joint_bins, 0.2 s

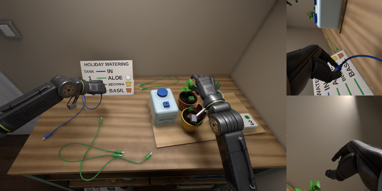R joints -2 18 0 133 11 -34 0, 528 -212 252, 85 4 -53, 51 20 84, 15, tips 12 20 105, 13 58 105, 5 37 62, -8 34 56, -18 33 50. L joints 53 54 -61 99 72 -40 -61, 596 202 135, 65 10 -76, -10 99 4, 3, tips 13 -28 104, 14 -50 106, 6 -37 54, -8 -36 49, -18 -34 44. Torso joints 799. Base. Head -1 48. Camera 132 -1 608, 67 -1 -74, -2 -100 0

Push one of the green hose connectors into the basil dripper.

128 128 128 128 128 128 128 46 128 128 128 128 128 128 128 128 128 128 128 128 128 128 128 131 113 125 106 159 111 88 0 128 129 128 127 126 128 128 128 129 128 129 129 129 128 129 128 128 128 128 128 128
